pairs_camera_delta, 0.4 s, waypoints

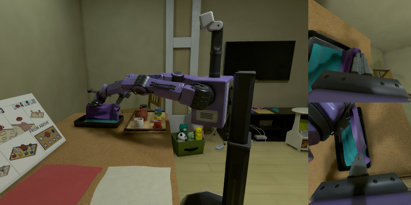R -263 15 1233, -51 86 8, 10 -3 99, 2. L -453 14 1248, -71 45 55, 8 -72 69, 2. Base. Camera 410, -1 -98 -22

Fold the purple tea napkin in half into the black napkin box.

R: position x=-3 y=+52 z=-17 rotation rx=-2.5 ry=-0.1 rz=+2.0 grip=-2 | L: position x=-4 y=+54 z=-15 rotation rx=-3.5 ry=+0.4 rz=-0.3 grip=-1 | base forward=+0 left=+0 turn_left=+0.0
